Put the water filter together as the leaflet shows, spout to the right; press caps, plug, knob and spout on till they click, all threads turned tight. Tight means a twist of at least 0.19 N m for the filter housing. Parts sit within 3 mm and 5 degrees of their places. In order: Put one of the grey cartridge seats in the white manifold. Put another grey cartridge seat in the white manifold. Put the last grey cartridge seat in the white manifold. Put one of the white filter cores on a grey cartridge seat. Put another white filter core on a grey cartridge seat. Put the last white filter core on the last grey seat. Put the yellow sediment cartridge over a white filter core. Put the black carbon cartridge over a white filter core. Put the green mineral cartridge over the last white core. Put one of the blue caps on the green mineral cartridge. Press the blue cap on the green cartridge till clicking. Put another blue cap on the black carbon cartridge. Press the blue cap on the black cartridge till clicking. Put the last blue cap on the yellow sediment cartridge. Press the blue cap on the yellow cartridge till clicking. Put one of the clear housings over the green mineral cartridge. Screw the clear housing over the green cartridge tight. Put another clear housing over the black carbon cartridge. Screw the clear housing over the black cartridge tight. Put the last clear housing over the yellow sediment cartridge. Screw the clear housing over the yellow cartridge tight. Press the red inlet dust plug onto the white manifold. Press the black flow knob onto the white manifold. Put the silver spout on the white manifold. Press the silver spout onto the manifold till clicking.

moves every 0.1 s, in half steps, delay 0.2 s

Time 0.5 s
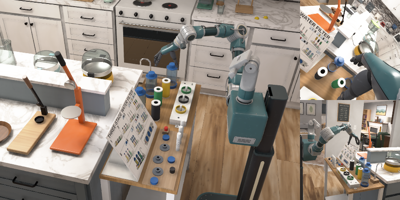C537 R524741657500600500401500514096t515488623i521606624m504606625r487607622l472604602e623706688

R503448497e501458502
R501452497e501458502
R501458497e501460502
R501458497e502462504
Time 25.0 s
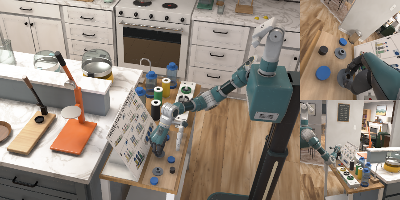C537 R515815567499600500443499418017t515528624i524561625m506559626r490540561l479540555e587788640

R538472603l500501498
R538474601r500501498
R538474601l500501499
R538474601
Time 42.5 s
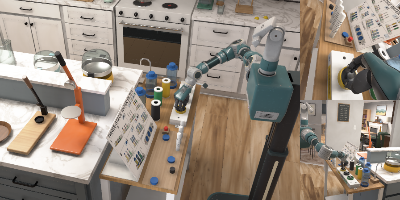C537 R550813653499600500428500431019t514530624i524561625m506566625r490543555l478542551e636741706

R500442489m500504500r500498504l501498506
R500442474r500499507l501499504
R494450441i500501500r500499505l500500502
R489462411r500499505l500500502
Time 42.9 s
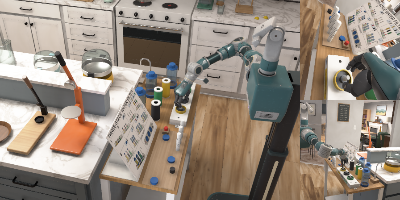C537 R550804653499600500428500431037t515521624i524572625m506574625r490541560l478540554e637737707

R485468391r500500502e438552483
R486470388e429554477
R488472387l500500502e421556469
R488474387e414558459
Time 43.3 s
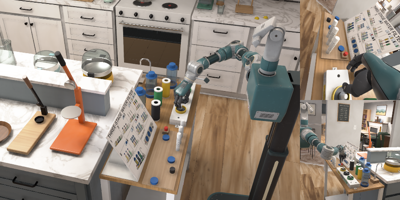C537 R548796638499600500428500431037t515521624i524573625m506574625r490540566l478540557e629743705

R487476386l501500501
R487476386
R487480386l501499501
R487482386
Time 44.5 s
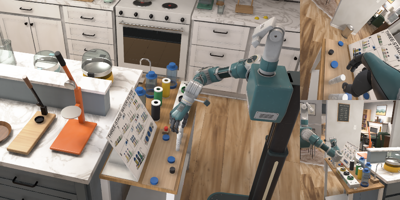C537 R540789578500600501428500431038t515521624i524573625m506574625r490540566l479539560e583768668

hold
hold
R501500497
R501504497t500502500i500499500m500497500
R501518497t500504500i500496500m500495500
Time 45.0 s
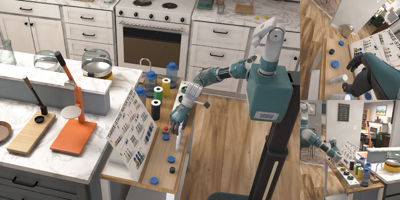C537 R540791578500600500428500431038t515521624i524573625m506574625r490540566l479539560e584769668

R501534497t500504500m500495500
R501538497t500504500i500496500m500495500
R501530497t500503500i500496500m500495500
Rt500503500m500495500
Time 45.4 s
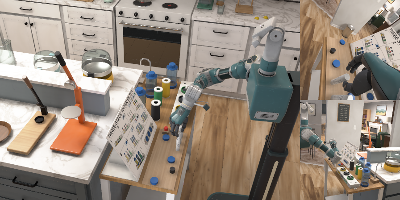C537 R540796578500600500428500431030t515524624i524569625m506569625r490540566l479539560e585770668

R502504499t500503500i500496500m500495500
Rt500504500i500496500m500495500
Rt500504500i500496500m500495500
R503500497t500504500i500496500m500495500
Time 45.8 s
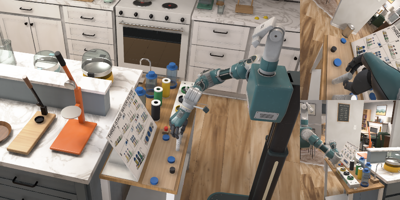C537 R540799578500600500428500431021t515528624i524565625m506562625r490540566l479539560e587772669

Rt500499500i500496500m500500499
Ri500496500m500500499
Rt500501499i500499500m500499499
Rt501510498i500499499m500495499l500500499
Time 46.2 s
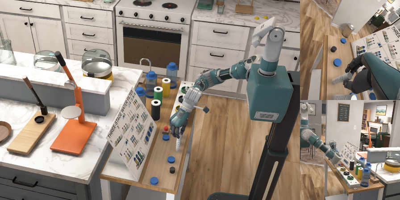C537 R540798578500600500428500431017t515528625i524560625m506560625r490540566l479539560e587772669

Rt501513497i499498499m500494498r500500497l501500497
Rt501513497i499496499m500494498
R501492497i499494498m499493497r500500497l501500497
R501480497t500512497r500500497l501500497
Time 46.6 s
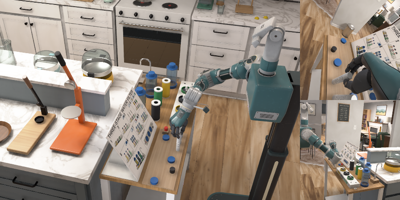C537 R540799578500600500428500431014t516531624i524560625m507559625r490540564l479539558e587772669

R499464498
R499450503t501513496m500493497r500500497l500500498e480472504
R489448520r500501497l500500498
R471458554m500492497l500501498
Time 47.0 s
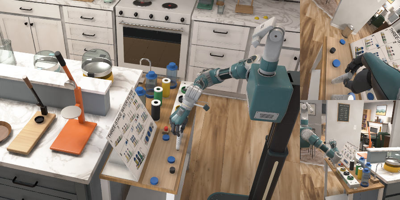C537 R539794578500600500428500431013t515531624i524560625m506559625r490540561l479539555e585771668

R455472583t500513496r500501497l500501498
R449480599i499494498
R451484602t500514496m500492496r500501498l500501499
R454484605t500515496m500491496
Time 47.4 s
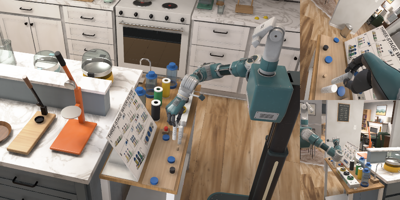C537 R533786590500600500428500431013t516531624i524560625m506559625r490541557l479540552e586764675

R468484608t501516495i498493498r499501499l500501499
R485484611r499502499l500501499
R506484613
R525484613
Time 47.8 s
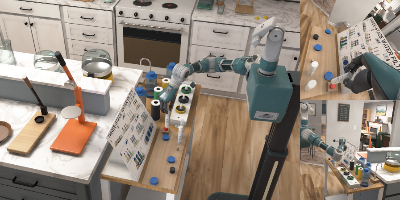C537 R525783612500600500428500431013t516531624i524560625m507559625r490542556l478541551e594757686

R539486610
R546486606
R548486606
R550486605
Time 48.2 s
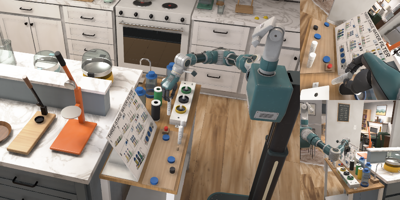C537 R530780635499600500428499431013t516531624i523560625m507559625r490543556l478542551e609750698

R548486606
R548486606
R548486606
R548486606
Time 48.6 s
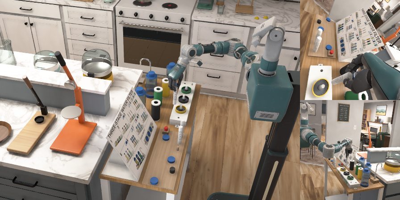C537 R540777657499600500428499431013t516531624i523560625m507559625r490543556l478542551e628739706

R548486606
R548486606
R548486606
R548486606502500499500e544452492
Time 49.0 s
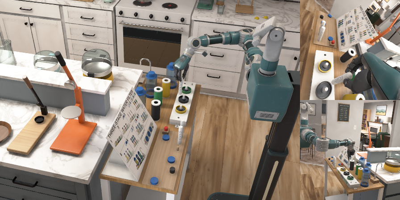C537 R549774678499600500428499431013t516531624i523560625m507559625r490543556l478542551e644724708

R547494597
R540506583t500516495m499490495
R528520555
R513526525
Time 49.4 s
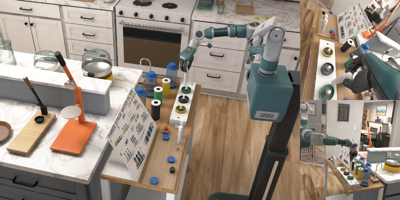C537 R559773699499600500427499431013t516531624i523560625m507559625r490543556l478542551e653713706

R503522503
R500512496
hold
hold
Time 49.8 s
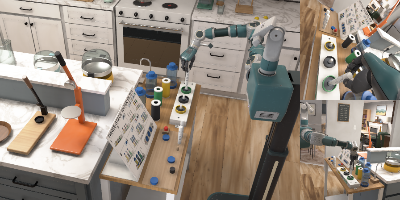C537 R561777705500600500428500431013t516531624i523560625m506559625r490543556l478542551e654712706

hold
R504500498
R505506498
R505508496
R505508496
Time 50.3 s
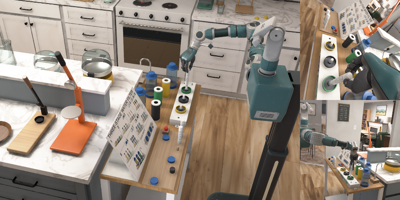C537 R561778705500600500428500431013t516531624i523560625m506559625r490543556l478542551e654712706

R503506497t499516495
R501506497
R501504497
R501506497
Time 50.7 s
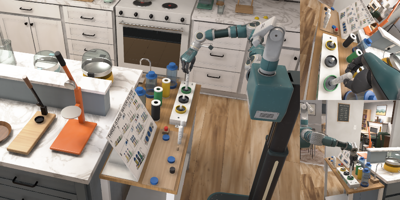C537 R562780704500600500428500431013t515531624i523560625m506559625r490543556l478542551e654712706

R503506497
R501508497
R501510497
R501510497
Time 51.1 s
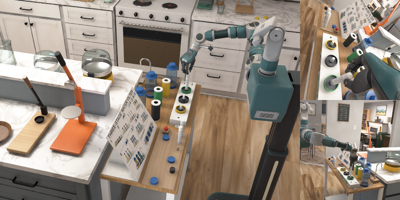C537 R562781704500600500428500431013t515531624i523560625m506559625r490543556l478542551e653712706

R503510497
R501510497
R500510496
R500510496
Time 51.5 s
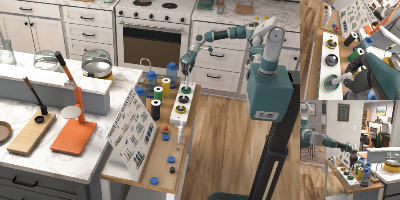C537 R562784705500600500428500431013t515531624i523559625m506559625r490543556l478542551e653713706

R501506497
hold
hold
R503498497
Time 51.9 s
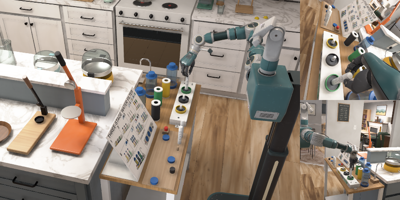C537 R561785704500600500428500431013t515531624i523560625m506559625r490543556l478542551e652714706

hold
Rt499512496i500495498m500492496
Rt500504499i500498499m500497499
Rt500499500i500501500m500501500
Rt500499500i499502500
Rt500499500i499502500m500502500
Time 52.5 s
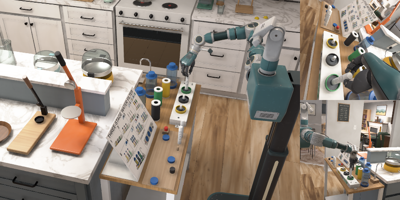C537 R561785704500600500428500431014t515530624i524560625m506559625r490543556l478542551e653713706

Rt500498500i500503500m500502500
Rt500495500i500506500m500508500r500499501l500499501
R501486497t500491500i500511500m500512500r500499502
R501472497t500493500i500509500r500498506l500499504
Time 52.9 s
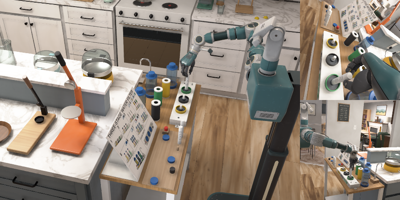C537 R561785704500600500428500431020t515528624i523563625m506562625r490543556l478542551e653713706

R502454495r500499504
R500448485r500499506l501499506
R494460452r500499505
R489482415l501499504
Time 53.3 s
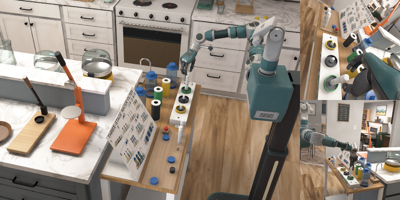C537 R561779704500600500428500431038t515520624i523573625m506573625r490541561l478540554e653712706

R484500389
R483506381r500500501
R482508379
R483508381
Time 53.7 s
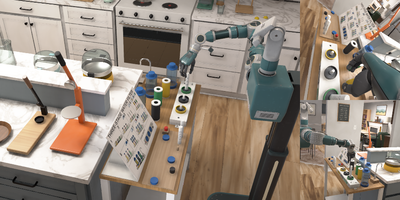C537 R559776687500600501428500431038t515520624i523573625m506573625r490540565l479539559e654711706

R483510381
R484510378498500501500
R484508378
R482508379
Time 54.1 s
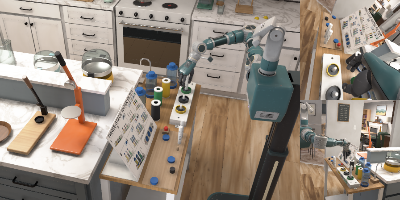C537 R555779664500600501428501431038t515520624i523573625m506573625r490540566l479539559e648718707

R482508379
R482508379
R484508378
R484510378
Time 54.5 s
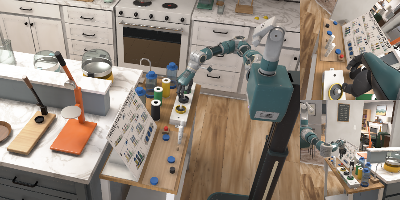C537 R551781640500600500428500431038t515520624i523573625m506573625r490540566l479539559e635735707

R484510378
R483508381
R483508381
R484510383
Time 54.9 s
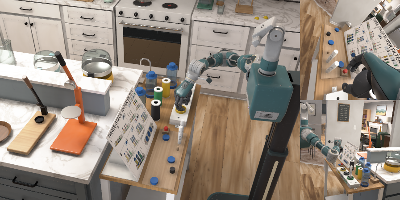C537 R547783617500600500428500431038t515520624i523573625m506573625r490540566l479539559e614753698

R488520398
R491528419
R495534454
R501530482
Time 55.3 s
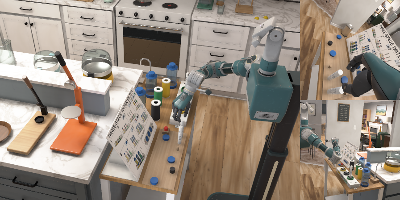C537 R543786595500600501428500431038t515520624i523573625m506573625r490540566l479539559e595764683

R504520498
hold
hold
hold
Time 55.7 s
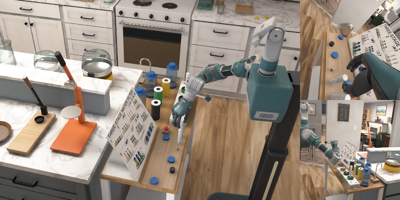C537 R543791592500600500428500431038t515520624i523573625m506573625r490540566l479539559e594769679

R501518497t500505500i500496500m500495500
R501534497
R502540499t500505500m500495500
R501528497t500504500i500496500m500495500
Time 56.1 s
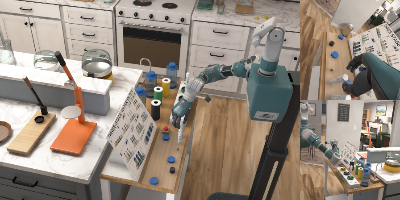C537 R543794591500600500428500431034t515522624i523571625m506571625r490540566l479539559e594769679

R503516497t500504500m500495500
R501504497t500504500i500496500m500495500
Rt500504500i500496500m500495500
Rt500504500i500496500m500495500
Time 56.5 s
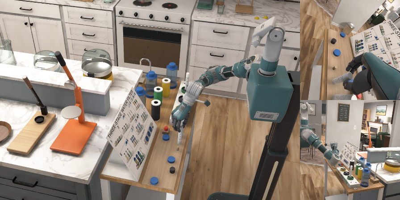C537 R543799591500600500428500431023t515527624i523566625m506564626r490540566l479539559e597771679

Rt500504500i500496500m500494500
Rt500499500i500496501m500499500
Ri500496500m500500499
Ri500495500
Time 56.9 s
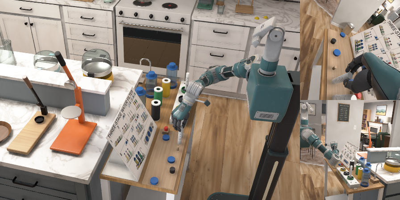C537 R543799591500600500428500431016t515530625i523562625m506560626r490540566l479539559e597771679

Rt500504499i500498499m500498499
Rt501511498i500497499m500495499r500500499l500500499
Rt501516496i499495498m500493498r500500497l501500497
R503494497i499494498
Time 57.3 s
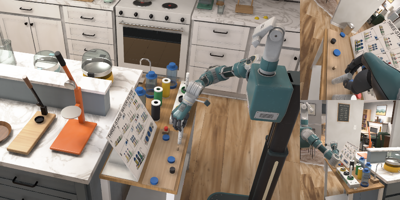C537 R543799591500600500428500431016t515528625i524559626m506560625r490540566l479539559e597771679

R503482497i499493498m500493497r500500497l501501497
R501466497r500500497l501501497
R500452500
R492444512r500500497l500500498
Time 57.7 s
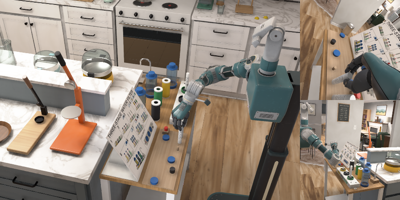C537 R543796591500600500428500431013t515531625i524559626m507559626r490540562l479539556e597771679

R476438535
R462442562t501513496r500501497l500500498
R460450583
R470462596
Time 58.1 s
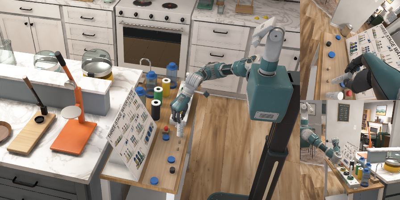C537 R540785596500600500428500431013t515531625i524559626m507559626r490540559l479540553e593766680

R485474605m499492497r500501498l500501499
R500486609
R511492611
R519496609t502513497r500502499l500501499
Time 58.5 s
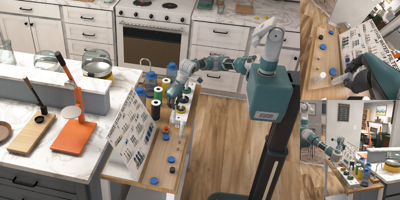C537 R534778616500600500428500431013t515531624i524559626m507559626r490542557l478540552e600757690

R524496610e589444549
R528494608
R534490607
R541486604
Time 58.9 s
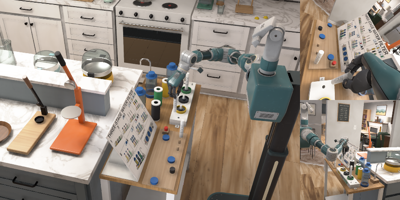C537 R538777639500600500428500431013t516530625i524559626m506558626r490543556l478542550e617748701

R545484603
R548484599
R548484599
R544492592
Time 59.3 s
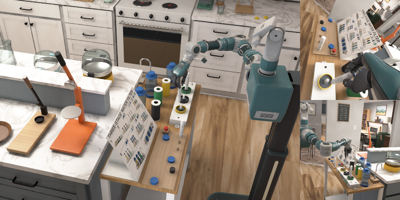C537 R546774660499600500428499431013t516530625i524559626m506558626r490543556l478542550e636734707

R535506576
R524520551t500514496
R511526521
R505522502
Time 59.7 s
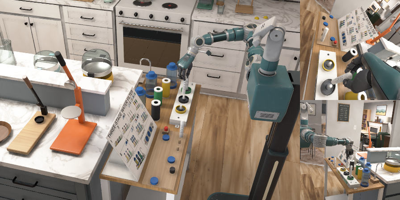C537 R554774678499600500428499431013t516530625i524559626m506558626r490543556l478542550e649716707

hold
R503502497
hold
hold
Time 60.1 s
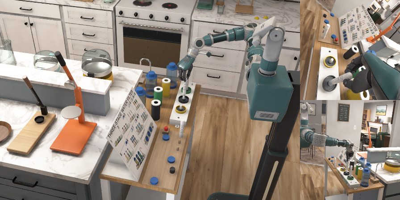C537 R555778679500600500428500431013t516530625i524559626m506558626r490543556l478542550e650715707

R501500497
R501504497
R499506498
R501508497
R501506497
R501506497
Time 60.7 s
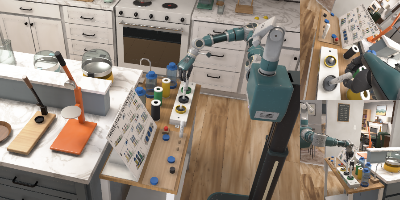C537 R555779679500600500428500431013t516530625i524559626m506558626r490543556l478542550e650715707

R501504497
R501506497
R501506497
R500508496
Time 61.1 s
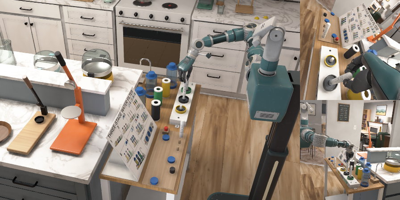C537 R555780680500600500428500431013t516530625i524559626m506558626r490543556l478542550e649715707

R500510496
R503510497
R503510497t499513496m500493496
R503510497
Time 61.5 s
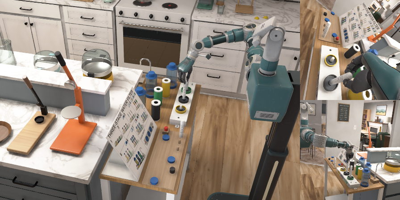C537 R555782679500600500428500431013t516530625i524559626m506558626r490543556l478542550e649716707

R501510497
R501510497
R501510497
hold
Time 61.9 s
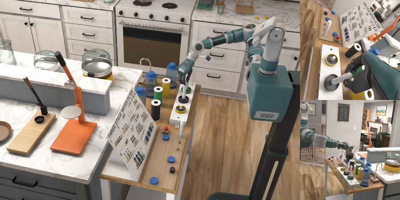C537 R555784679500600500428500431013t515530625i524558626m507558625r490543556l478542550e649717707

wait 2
Rt500510498i499496499m499494498
Rt500503499i500499499m500498499
Rt500499500i500501500m500501500
Rt500499500i500501500m500501500
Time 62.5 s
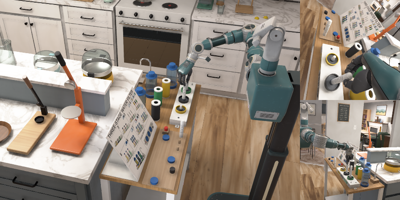C537 R555786680500600500428500431013t515530625i524558626m507559625r490543556l478542550e648717707

Rt500499500i500502500m500502500
Rt500498500i500503500m500502500
R501486497t500495500i500507500m500507500r500499501l500499501
R501472497t500491500i500512500m500512500r500499502l500499503
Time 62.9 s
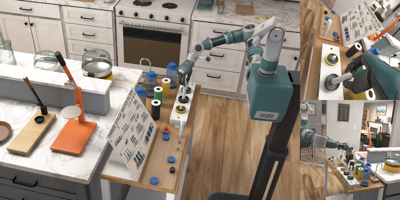C537 R555786680500600500428500431017t515528625i524560626m507560625r490543556l478542550e648717707

R502456495t500493500i499510500r500498506l501498506
R503450486t500497500r500499504l500500504
R498462455500496500500r500498506l500500502
R493484418500494500500r500499505l500500502
